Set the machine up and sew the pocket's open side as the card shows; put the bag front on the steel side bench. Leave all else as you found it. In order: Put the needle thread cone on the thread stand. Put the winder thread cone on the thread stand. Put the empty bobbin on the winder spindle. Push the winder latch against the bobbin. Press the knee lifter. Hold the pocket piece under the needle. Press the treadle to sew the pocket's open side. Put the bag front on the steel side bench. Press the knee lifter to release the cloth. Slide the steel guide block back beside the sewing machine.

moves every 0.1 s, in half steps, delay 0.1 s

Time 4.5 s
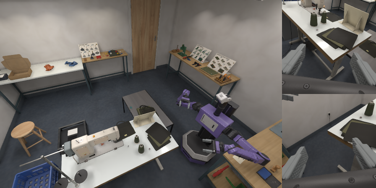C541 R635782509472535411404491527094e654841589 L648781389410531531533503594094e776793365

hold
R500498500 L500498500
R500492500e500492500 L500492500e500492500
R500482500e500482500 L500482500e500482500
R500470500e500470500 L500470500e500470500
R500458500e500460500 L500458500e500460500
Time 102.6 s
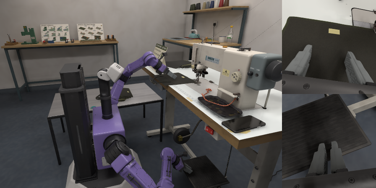C522 R589733473575566507511499401013e524690389 L558588543577560519524500403070e465598584

R636494536501468502500e526496540
R636496536503468501500e526496548
R634496536503468501500e531490555
R631500535502470499500e534488567
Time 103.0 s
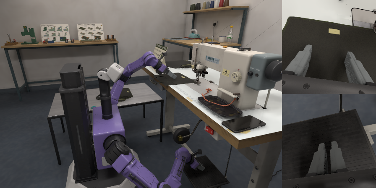C522 R611732479571567520527500404013e528689397 L558588543577560519524500403070e465598584

R624506533500472500500e536486577
R610522529500480500500
R592536525500486500500
R572548521
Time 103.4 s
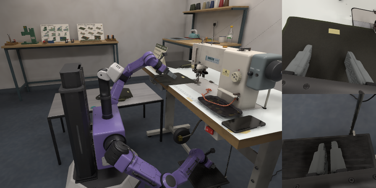C522 R630735484568568529539500408013e533687410 L558588543577560519524500403070e465598584

R556552516
R535548510
R516542503
R504528501
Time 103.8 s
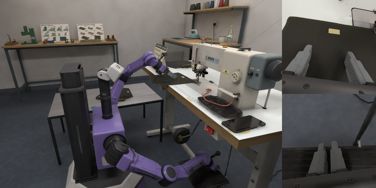C522 R637742486567568530541500409013e535687420 L558588543577560519524500403070e465598584

hold
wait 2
R500518500
R500524500
hold
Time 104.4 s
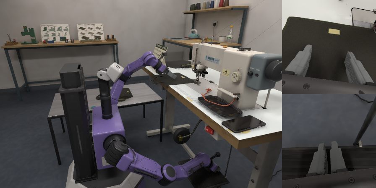C522 R637743486568567530541500409013e534687421 L558588543577560519524500403070e465598584

hold
hold
R500532500 L504510501
R500542500 L505510503
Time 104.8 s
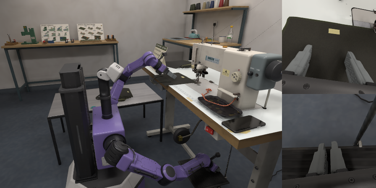C522 R637744486568567531541500409013e534688422 L558588543577560519524500403070e465598584

R498542501 L507510502
R497536499 L509510503
L514510504
L516510503
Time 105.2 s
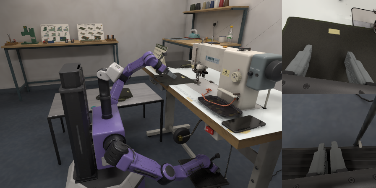C522 R638746486569566531541500409013e534688423 L558588543577560519524500403070e466598584

L516510503
L516510503
L516510503
L516510503
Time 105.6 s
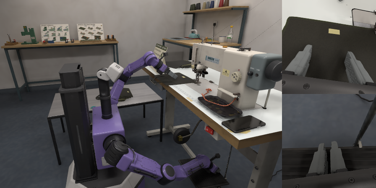C522 R638746486569566531541500409013e534688423 L560588544577561519524500403070e466598583

L516510503
R496526499 L516510505
R496510499 L516510505
R497496499 L516510503
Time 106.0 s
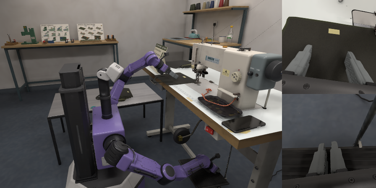C522 R638745486569566531541500409013e534688423 L562588544577561519524500403070e467598583

R497496499
R498504501 L509510501
hold
hold
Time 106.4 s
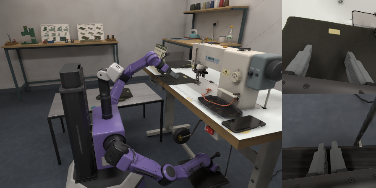C522 R637743486568567530541500409013e534687421 L563588544577561519524500403070e468598582

hold
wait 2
R500530500
R500546500
R500548500 L507510502
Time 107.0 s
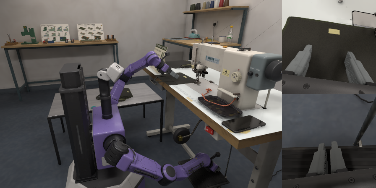C522 R637744486568567530541500409013e534687422 L563588544577561519524500403070e468598582

L511510503
L514510504
L516510503
L516510503
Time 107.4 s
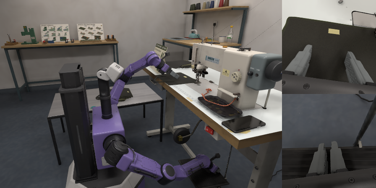C522 R638746486569566531541500409013e534688423 L563588545577561519524500403070e468598582

L518510503
L518510505
R496530499 L518510505
L518510505
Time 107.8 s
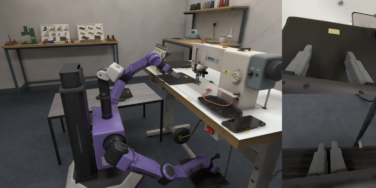C522 R638746486569566531541500409013e534688423 L565588545577561519524500403070e469598582

L518510505
L518510505
L518508505
L518508505
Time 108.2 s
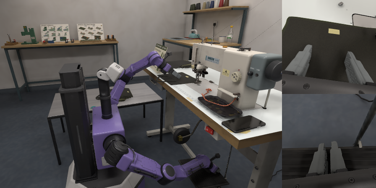C522 R638746486569566531541500409013e534688423 L567588546577561519524500403070e470598581

L518508503
L518508503
R496526499 L518508503
R497510499 L516508503
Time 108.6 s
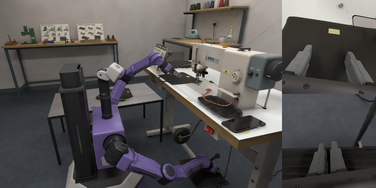C522 R638746486569566531541500409013e534688423 L568588546577561519524500403070e471598580

R497496499 L516508503
R497494499
hold
L507508502
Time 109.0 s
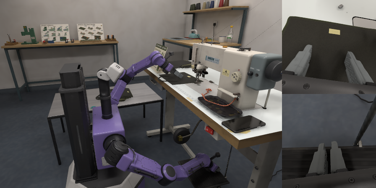C522 R637743486568567530541500409013e534687421 L570588546577561519524500403070e472599580

hold
hold
R501514502
R501530502
R500546500
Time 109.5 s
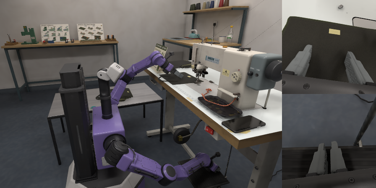C522 R637743486568567530541500409013e534687421 L570588546577561519524500403070e472599580

R500548500 L509508501
L511508501
L513508502
L516508503
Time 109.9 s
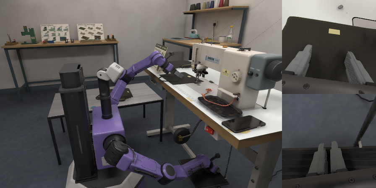C522 R638746486568566531541500409013e534688423 L571588546577561519524500403070e472599580

L516508503
L518508503
L516508503
L518508503
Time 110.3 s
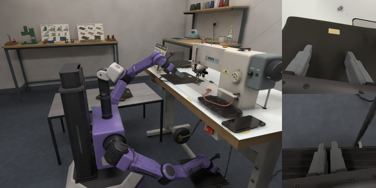C522 R638746486569566531541500409013e534688423 L572588547577561519524500403070e473599579

L516508503
L518508503
L516508503
L518508503
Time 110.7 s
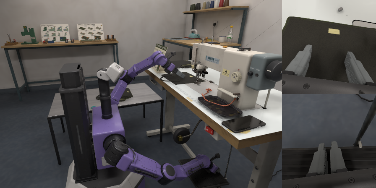C522 R638746486569566531541500409013e534688423 L574588547577561519524500403070e474599578

L516508503
L518508505
L516508505
L518508505
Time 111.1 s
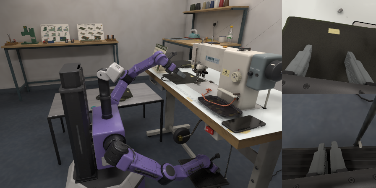C522 R638746486569566531541500409013e534688423 L576588548577561519524500403070e475599578

L516508503
L518508503
L516508503
L518508503
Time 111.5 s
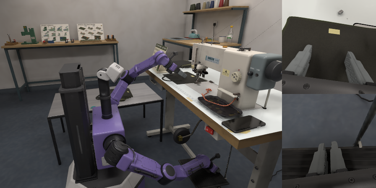C522 R638746486569566531541500409013e534688423 L577588548577561519524500403070e476599577

L516508503
L516508503
L516508503
L516508503
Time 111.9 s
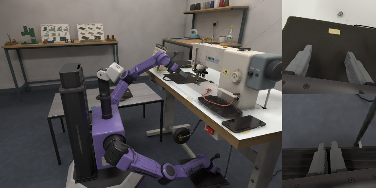C522 R638746486569566531541500409013e534688423 L579588549577561519524500403070e477599576

L518508503
R496526499 L518508503
R496510499e497506503 L518508503
R497496499 L516508503
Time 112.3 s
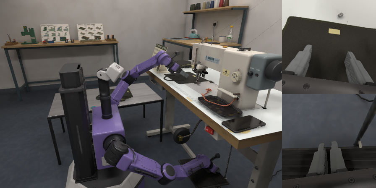C522 R638745486569566531541500409013e534688422 L581588549577561519524500403070e478599575

R497496499
R498504501 L509508501
hold
hold
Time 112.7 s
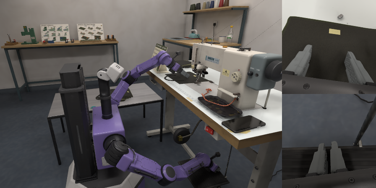C522 R637743486568567530541500409013e534688421 L582588550577561520524501403070e479600575

hold
R500530500
R500546500 L506508500
R500548500 L509508501
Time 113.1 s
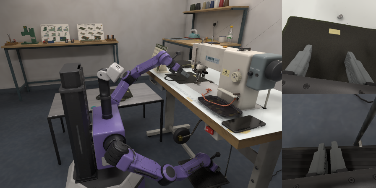C522 R637744486568567530541500409013e534688421 L582588549577561520524501403070e479600575

L511508503
R496532499 L511508503
L514508504
L514508504
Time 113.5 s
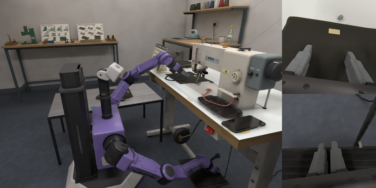C522 R638746486569566531541500409013e534688423 L583588550577561519524500403070e479600574

L516508503
L516508503
L516508503
L516508503
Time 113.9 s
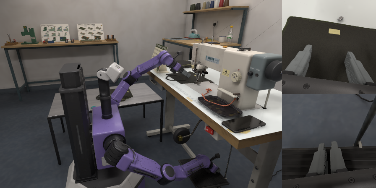C522 R638746486569566531541500409013e534688423 L584588550577561519524500403070e480600574

L516508503
L516508503
L516508503
L516508503
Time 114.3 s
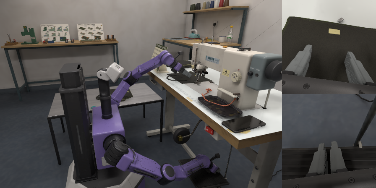C522 R638746486569566531541500409013e534688423 L586588551577561519524500403070e481600573

L516508503
L516508503
L516508503
L516508503
